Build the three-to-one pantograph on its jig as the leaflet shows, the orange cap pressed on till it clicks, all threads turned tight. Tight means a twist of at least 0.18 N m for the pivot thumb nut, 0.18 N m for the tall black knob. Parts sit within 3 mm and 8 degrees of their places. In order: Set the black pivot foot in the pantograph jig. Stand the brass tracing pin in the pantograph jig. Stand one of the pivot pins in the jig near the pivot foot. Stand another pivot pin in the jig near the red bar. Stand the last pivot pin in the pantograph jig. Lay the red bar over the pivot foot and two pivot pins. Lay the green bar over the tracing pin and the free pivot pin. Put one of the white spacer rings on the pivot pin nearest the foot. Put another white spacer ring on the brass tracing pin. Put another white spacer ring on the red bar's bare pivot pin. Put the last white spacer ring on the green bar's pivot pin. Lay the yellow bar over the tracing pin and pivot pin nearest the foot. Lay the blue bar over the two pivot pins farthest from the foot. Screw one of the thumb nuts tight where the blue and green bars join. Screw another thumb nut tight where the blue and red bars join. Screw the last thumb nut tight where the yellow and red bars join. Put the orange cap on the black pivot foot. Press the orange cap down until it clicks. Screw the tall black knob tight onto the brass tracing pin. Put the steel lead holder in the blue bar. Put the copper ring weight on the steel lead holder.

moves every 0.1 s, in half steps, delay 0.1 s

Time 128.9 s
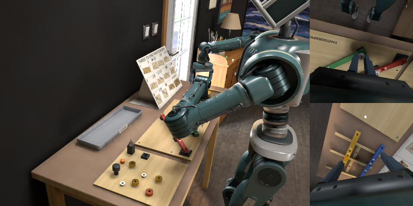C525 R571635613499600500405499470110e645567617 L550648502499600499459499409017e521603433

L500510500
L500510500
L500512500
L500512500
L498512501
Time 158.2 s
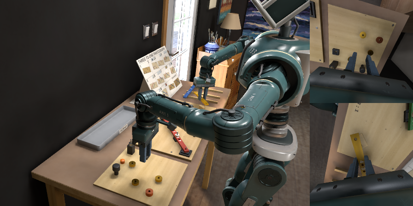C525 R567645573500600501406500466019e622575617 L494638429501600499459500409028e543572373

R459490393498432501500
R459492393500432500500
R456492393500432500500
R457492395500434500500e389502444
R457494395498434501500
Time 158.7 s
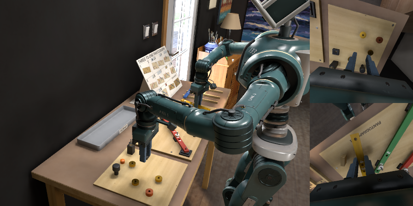C525 R556643545500600501444500417019e593578606 L494638429501600499459500409028e543572373

R457496395498432501500
R459496393500432500500
R459498393500434500500
R458500396500434500500
R460500402498438501500
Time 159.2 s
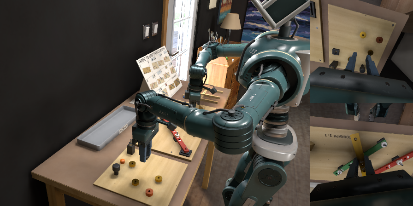C525 R545642517500600500502500400019e570579584 L494638429501600499459500409028e543573373

R464502412498444501500
R470504426498456501500
R477508441500468500500
R486512462500480500500
R492514479
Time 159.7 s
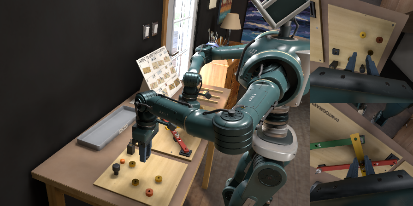C525 R537643497501600500543500410019e561579567 L494638429501600499459500409028e543573373

R497508492499498503500
hold
R500500500500500500500
hold
hold
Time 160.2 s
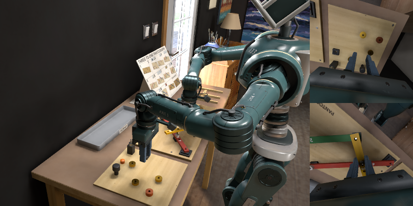C525 R536645496500600500545500411019e561580566 L494638429501600500459500409028e543572373

hold
R500502500
R500506500
R500508500
R500510500
R500510500
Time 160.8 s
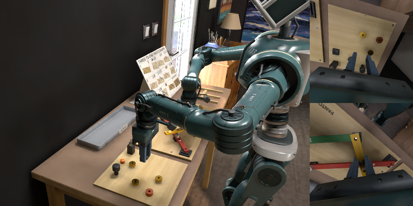C525 R536646496500600500545500411019e561580565 L494638429501600500459500409028e543572373

R500510500
R500498500
hold
hold
hold
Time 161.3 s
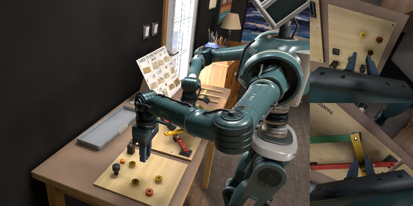C525 R536646495500600500545500411019e561581565 L494638429501600500459500409028e543572373

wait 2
R498502501499500498500
R496502500
hold
R501500497
R503500498
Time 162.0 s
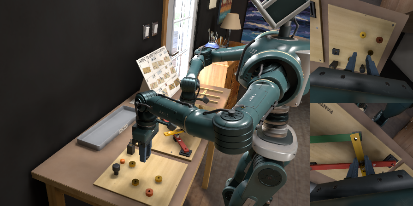C525 R536647496501600500545499410019e561581565 L494638429501600500459500409028e543572373

R504500500
R502500503
R500502504
R497502502
R496500500502500499500
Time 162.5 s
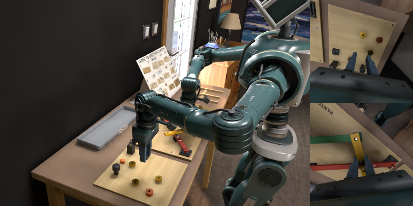C525 R536647496501600500545499411019e561581566 L494638429501600500459500409028e543572373

R497500499
R501500497
hold
hold
hold
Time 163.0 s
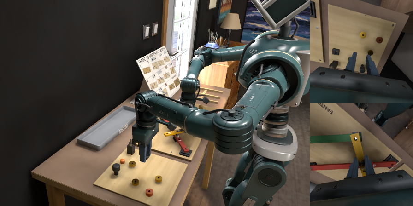C525 R536647496501600500545500411019e561581565 L494638429501600500459500409028e543572373

R500502500
R500506500
R500508500
R500508500
R500500500
hold
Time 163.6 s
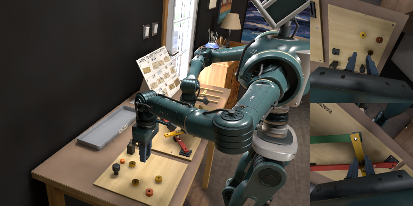C525 R536648496501600500545500410019e561581565 L494637429501600500459500409028e543572373

hold
hold
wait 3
R503500501
R506502501498498501500
R502502503
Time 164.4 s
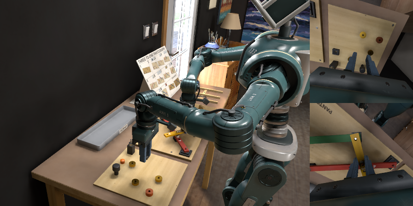C525 R536648496501600500545500411019e561581565 L494638429501600500459500409028e543572373

R498502504
R494502501
R493502497
R497502495
R502502496
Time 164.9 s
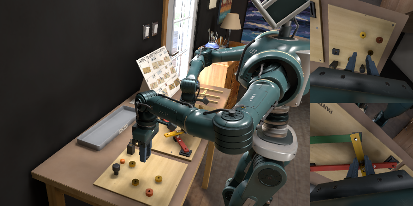C525 R536648496501600500545499411019e561581565 L494638429501600500459500409028e543572373

R504502500
R504502502
hold
R498500501
hold
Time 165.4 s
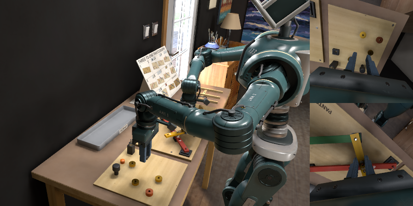C525 R536649496501600500545499411019e561582566 L494638429501600500459500409028e543573373

hold
hold
R496498498
hold
R501498497
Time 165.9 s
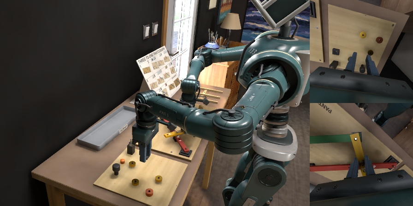C525 R536648495501600500545499411019e561582565 L494638429501600500459500409028e543572373

R506500499
R504500502
R501500506
R497500507
R494500501
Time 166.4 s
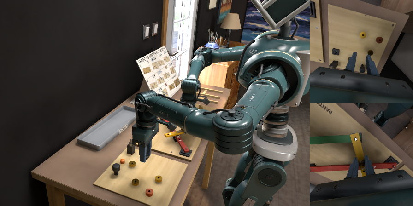C525 R536648496501600500545499411019e561581566 L494638429501600500459500409028e543572373

R493500497
R499500494
R502502496
R503502501
hold
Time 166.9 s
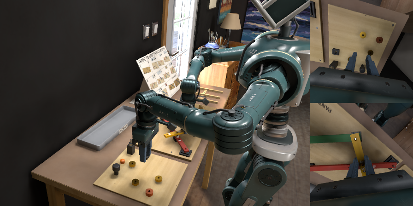C525 R536649495501600500545499411019e561582565 L494638429501600500459500409028e543572373

R501500502
hold
hold
R497498499
R494498499
R500498496
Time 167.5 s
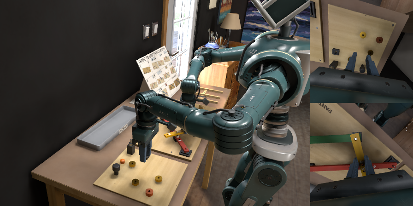C525 R536648496501600500545499411019e561581565 L494638429501600500459500409028e543572373

R505500497
R507500500
R504500507
R500500507
R494502506
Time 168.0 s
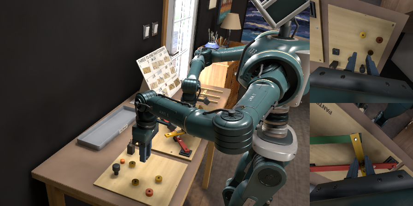C525 R537648496501600500545499411019e561581566 L494638429501600500459500409028e543572373

R493502500
R494500494
R500500496
R504500500
hold
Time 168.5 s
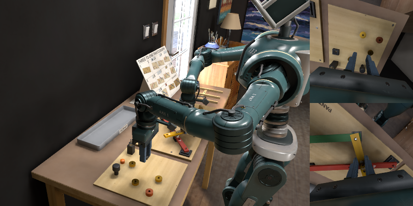C525 R536649496501600500545499411019e561581565 L494638429501600500459500409028e543572373

hold
hold
R500502500
R500506500
R500508500
hold
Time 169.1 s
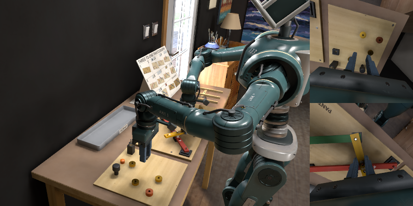C525 R536650496501600500545499411019e561582565 L494638429501600500459500409028e543572373

hold
hold
R500500500500500500511
hold
hold
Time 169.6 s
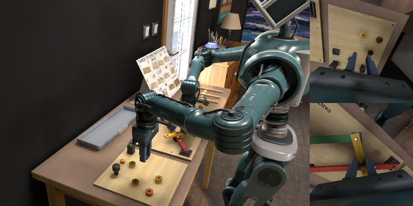C525 R536650496501600500545499411030e561582565 L494638429501600500459500409028e543572373

hold
hold
R501486506
R502468515500502500506
R508458547498510501500
R516462586500522500500
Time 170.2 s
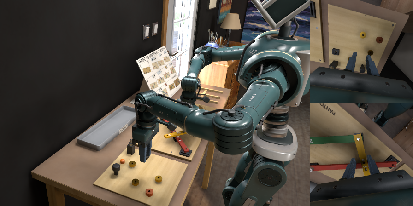C525 R537644500500600499543499410036e563579570 L494638429501600500459500409028e543572373

R520470615500538500500
R523476627500552500500
R524482629500564500500
R525486631501570497500
R525488631501572497500
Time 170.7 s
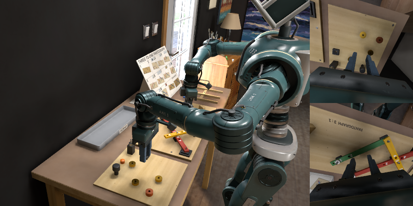C525 R543638532500600499495499400036e581574597 L494638429501600500459500409028e543572373

R525490631500572500500
R525494631500572500500
R525494631502572499500
R525496631501572497500
R525498631502572499500
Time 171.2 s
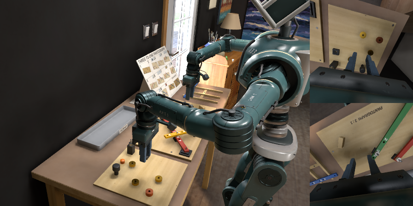C525 R549636567499600499435499424036e608572614 L494638429501600500459500409028e543572373

R525498631502572499500
R525498631500574500500
R525502631500572500500
R525504633502572499500
R524506632502572499500
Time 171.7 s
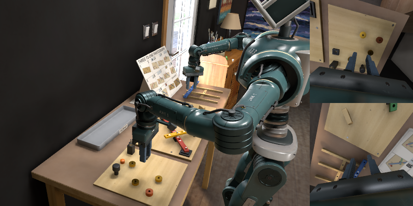C525 R556636602499600499402499482036e629570618 L494638429501600500459500409028e543572373

R524508629502570499500
R526510628500564500500e524490501
R525516626500554500500
R520524610503538501500
R517534584502524499500
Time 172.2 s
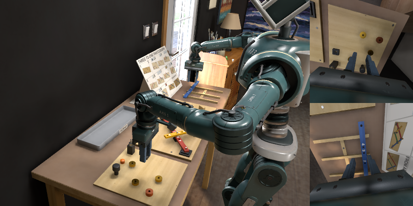C525 R562640634500600499406500534036e634569618 L494638429501600500459500409028e543573373

R509538549502512499500
R503538519
R498526501
R499510498
hold
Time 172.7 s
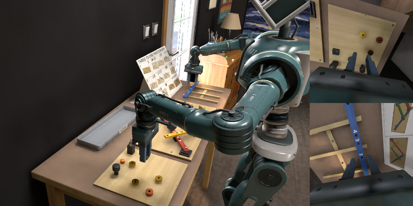C525 R563647641500600500408500539036e632571618 L494638429501600500459500409028e543573373

hold
hold
R500508500
R500518500
R500526500
R500530500
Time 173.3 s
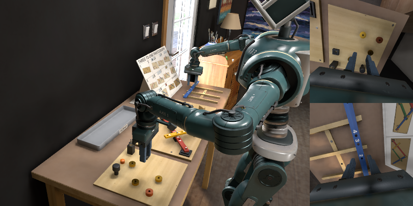C525 R563650641500600500408500539036e631572618 L494638429501600500459500409028e543573373

R500528500
R499524498
R499518498
R500512500500500500464
hold
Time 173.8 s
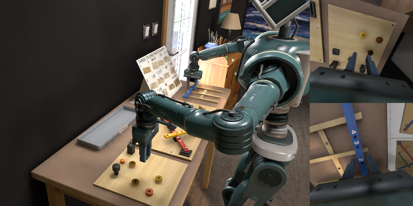C525 R563656641500600500408500539031e630574618 L494638429501600500459500409028e543573373

hold
hold
hold
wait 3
R498484489500502500500
R494466475500504500500
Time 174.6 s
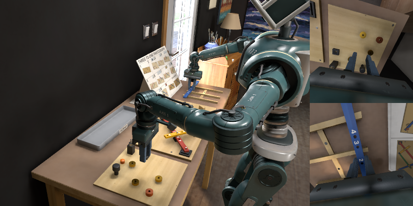C525 R563656641500600500408500539019e630574618 L494638429501600500459500409028e543573373

R487458445500512500500
R479460414500518500500
R475468393500524500500
R474474384500528500500
R474480379498528501500e478496499
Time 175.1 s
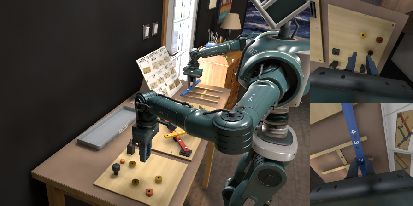C525 R559646621500600501415500553019e631572618 L494638429501600500459500409028e543573373

R473482378498528501500e466500498
R471486379500530500500e453502496
R471490379500530500500
R471490379500530500500
R473494378498530501500
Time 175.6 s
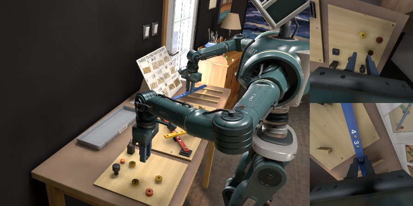C525 R552642589500600501432499573019e618573616 L494638429501600499459500409028e543573373

R474496379498530501500
R475500386499528498500
R476502402500524500500
R482506422500520500500e444512474
R490512450498512501500e464510480
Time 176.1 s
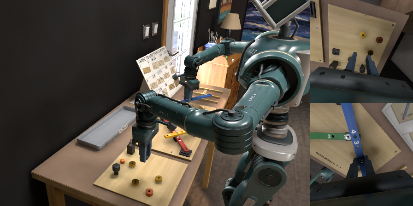C525 R545642560500600501451499587019e599578609 L494638429501600499459500409028e543573373

R495516473498506501500e481508488
R498512489
hold
hold
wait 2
R500502500
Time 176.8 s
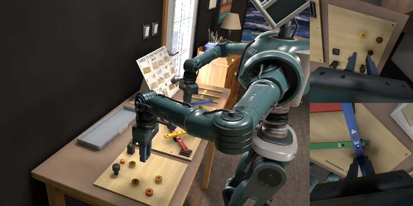C525 R544644555500600501455499589019e596579608 L494638429501600500459500409028e543573373

R500506500
R501510502499500498500
R501510502
R502508499
R500508500
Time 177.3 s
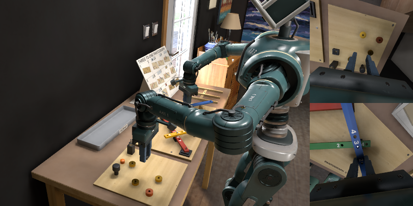C525 R544646555500600500455500589019e596580607 L494638429501600500459500409028e543573373

R500510500
R500510500
R502510499
R500510500
R500508500
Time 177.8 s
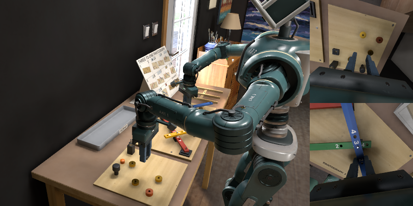C525 R544649555500600500455500589019e596581607 L494638429501600500459500409028e543573373

hold
hold
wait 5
R500500500501500502511 L488504515500500500510
R501496502 L474510533
R504482510500500500500 L457522553
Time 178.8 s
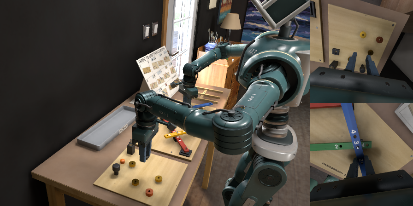C525 R544649555500600500455500589019e596581607 L493638430501600500459500409028e542573374

R509466522 L449534562
R522456550 L456542558
R536454579 L468546544
R547460601 L483542522
R553468611 L494532509
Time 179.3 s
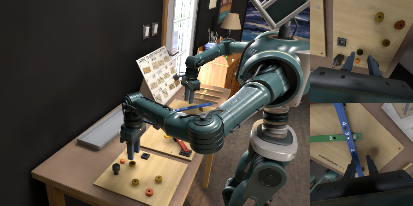C525 R550640567500600500455500589030e611575615 L482648445501600499459500409038e530584388

R553476615 L498518501
R553482615
R552488614
R549492608
R543498596
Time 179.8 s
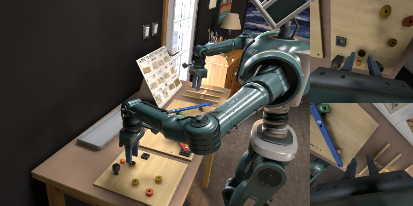C525 R564634597500600500455500589030e638569618 L482651445501600499459500409038e530585389

R534504578
R524508553
R516510533
R508508516
hold
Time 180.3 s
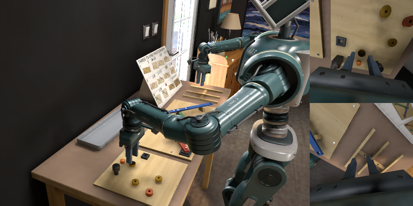C525 R571636613500600500455500589030e645568617 L482651445501600499459500409038e530585389

hold
hold
L500510500
L502522499
L502528499
L499526498
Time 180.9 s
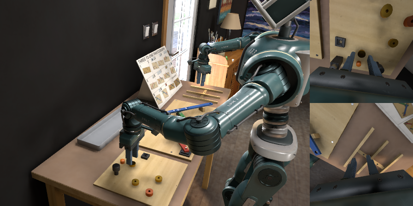C525 R571636613500600500455500589030e645568617 L482654445501600499459500409038e530586389

L500520500
L500512500498500501462
L500506500
hold
hold
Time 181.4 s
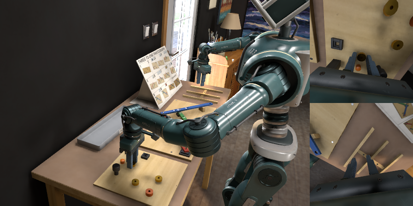C525 R571636613500600500455500589030e645568617 L482658445500600499459499409025e530587390

hold
hold
L506484510500498500500
L513468525500494500500
L527458554500484500500
L542462582500474500500e478504533
